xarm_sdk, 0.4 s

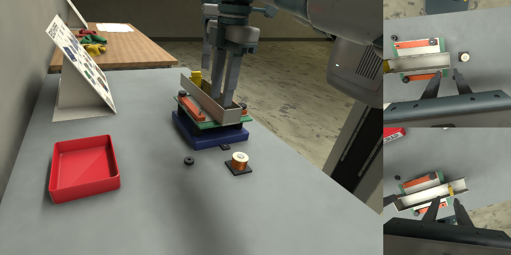R 557 -135 989, -1 0 -100, -21 -98 0, 42. L 563 79 961, 1 0 -100, -28 96 0, 42. Base. Camera 736 568 1175, -18 -84 -51, -98 17 7
right.set_servo_cartesian([556.6, -134.6, 989.0, -179.9, 0.4, -12.4])
right.set_gripper_position(282)
left.set_servo_cartesian([563.3, 79.3, 961.4, 180.0, 0.4, -163.7])
left.set_gripper_position(276)
base.move(0.0, 0.0, 0.0)

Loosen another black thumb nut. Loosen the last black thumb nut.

right.set_servo_cartesian([627.5, -83.4, 955.4, -179.9, 0.1, -72.1])
left.set_servo_cartesian([490.7, 28.4, 964.3, 180.0, -0.1, -225.5])
base.move(0.1, 0.1, 0.0)
